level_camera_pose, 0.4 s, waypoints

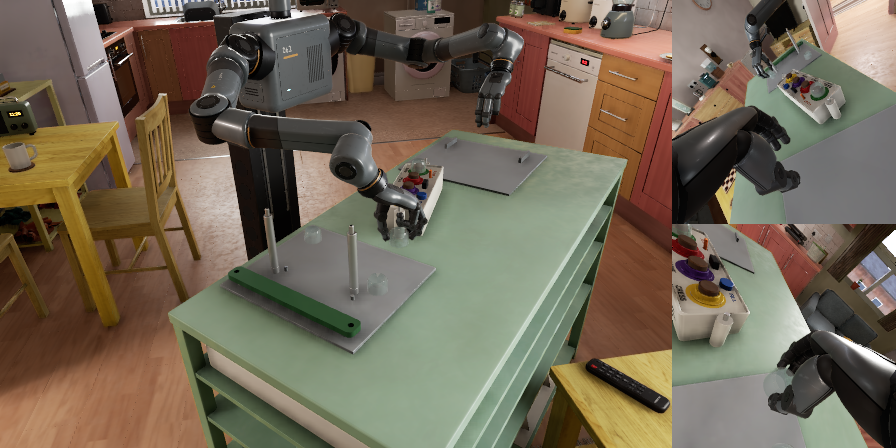R 110 553 924, 1 100 -1, 98 -1 19, 37, tips 17 19 124, 26 72 125, 6 73 125, -13 41 59. L 418 462 1401, 0 100 0, 49 0 87, 43, tips 16 -17 124, 26 -76 125, 6 -76 124, -13 -40 66. Base. Camera 1512, -3 49 87, 100 5 0
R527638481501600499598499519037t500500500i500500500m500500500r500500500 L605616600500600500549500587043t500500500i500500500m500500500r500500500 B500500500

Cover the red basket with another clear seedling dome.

R531622497504600498597496523023t501507499i500496499m500496499 L605615600500600500549500587043r500500499
